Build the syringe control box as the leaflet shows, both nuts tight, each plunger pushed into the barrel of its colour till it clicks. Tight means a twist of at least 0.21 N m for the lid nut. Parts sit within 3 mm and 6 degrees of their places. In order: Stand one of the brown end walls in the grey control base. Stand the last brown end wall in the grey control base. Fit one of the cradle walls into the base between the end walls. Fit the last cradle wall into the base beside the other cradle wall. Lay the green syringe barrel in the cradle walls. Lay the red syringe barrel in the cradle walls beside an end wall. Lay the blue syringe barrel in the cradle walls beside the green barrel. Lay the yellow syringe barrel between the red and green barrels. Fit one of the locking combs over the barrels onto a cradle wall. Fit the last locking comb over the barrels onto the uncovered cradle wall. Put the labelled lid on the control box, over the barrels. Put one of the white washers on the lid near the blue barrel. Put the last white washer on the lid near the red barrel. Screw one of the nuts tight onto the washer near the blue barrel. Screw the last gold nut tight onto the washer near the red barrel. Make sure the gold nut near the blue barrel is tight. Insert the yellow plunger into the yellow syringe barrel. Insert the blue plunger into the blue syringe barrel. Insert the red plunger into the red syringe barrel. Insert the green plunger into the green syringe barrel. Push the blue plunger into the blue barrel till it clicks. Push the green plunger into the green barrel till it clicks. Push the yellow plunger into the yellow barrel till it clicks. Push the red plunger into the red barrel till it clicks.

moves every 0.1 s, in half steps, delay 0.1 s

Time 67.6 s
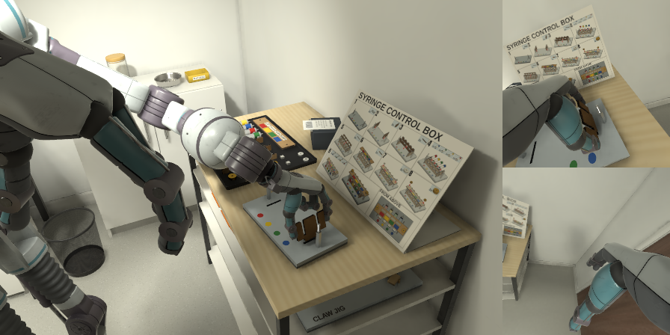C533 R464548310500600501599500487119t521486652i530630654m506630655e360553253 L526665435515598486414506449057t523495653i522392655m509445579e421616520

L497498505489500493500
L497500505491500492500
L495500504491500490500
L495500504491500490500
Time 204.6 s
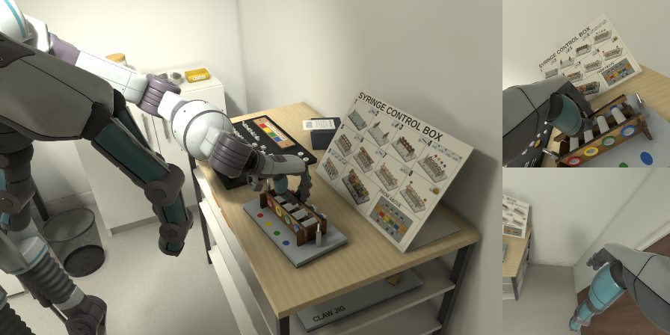C533 R464548310500600501599500487119t521486652i530630654m506630655e360553253 L519660456523596514415527454002t521455653i533432654m509433654e418611531

L497500499
L497502499
L497502499498500501500
L503502501493500511500t499494498
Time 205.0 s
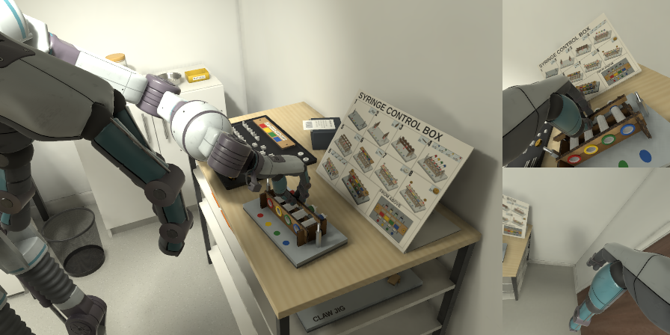C533 R464548310500600501599500487119t521486652i530630654m506630655e360553253 L519660456523596514415527454002t521455653i533432654m509433654e418611531

L510500505487500523500
L513502506484500528500
L511504507483500526500e513484500
L506504504489500518500
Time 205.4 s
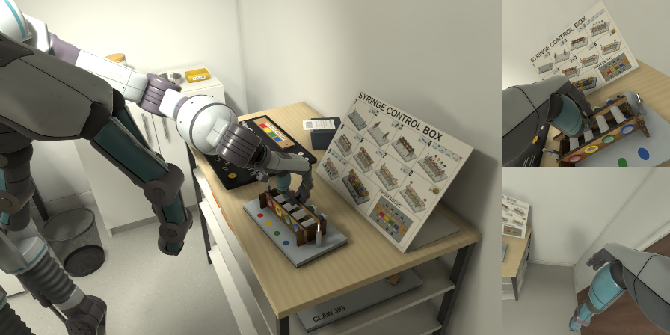C533 R464548310500600500599500487119t521486652i530630654m506630655e360553253 L520660456510599507413512452002t521455653i533432654m509433654e419610531

L503500503
hold
hold
hold
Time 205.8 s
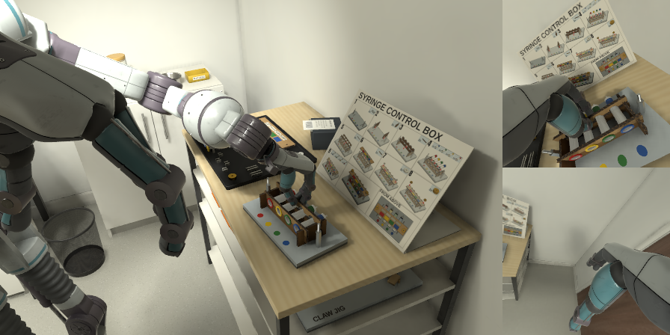C533 R464549310500600501599500487119t521486652i530630654m506630655e360553253 L520661456502600502412502452002t521455653i533432654m509433654e420609531

hold
L499504498499500498500
L499506498
L499508498
